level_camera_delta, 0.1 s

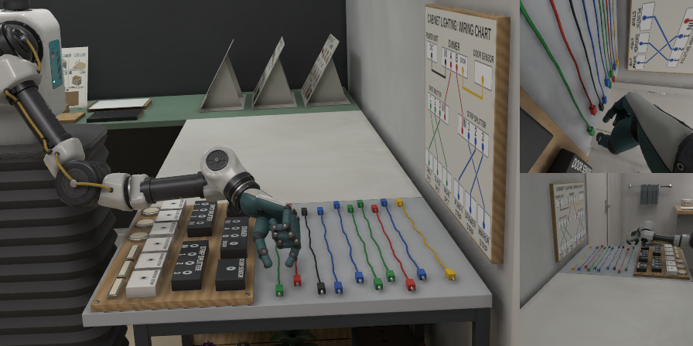R 7 496 1267, -2 67 -74, 100 0 -3, 11, tips 15 28 125, 15 65 125, 6 44 75, -10 40 66, -22 39 59. Base. Camera 1363, -1 25 97, 100 6 0

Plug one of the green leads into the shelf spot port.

R499509483500499499501t500500500i500501500m500500500r500500500l500500500 B500500500
